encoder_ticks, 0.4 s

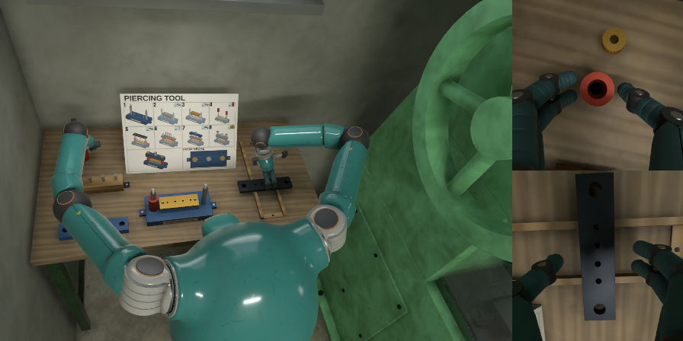R joints 90 68 -91 111 86 -87 -110, 409 -298 76, -5 -29 -95, -99 15 0, 76, tips 0 -47 146, 12 46 147, -12 46 147. L joints 75 42 -58 42 70 -58 105, 721 319 52, 48 -1 -88, -1 -100 1, 44, tips 0 31 146, 12 -30 147, -12 -30 147. Torso joints 486. Base. Camera -326 287 1216, 52 -37 -77, -38 -91 18
3072,2826,1012,3314,3028,1059,799,76,0,-47,146,12,46,147,-12,46,147,2900,2524,1390,2532,2847,1390,3247,44,0,31,146,12,-30,147,-12,-30,147,486,0,0,2048

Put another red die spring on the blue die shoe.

3072,2826,1011,3313,3028,1059,799,76,0,-47,146,12,46,147,-12,46,147,2900,2523,1390,2530,2846,1391,3246,28,0,21,146,12,-22,147,-12,-23,147,486,0,0,2048
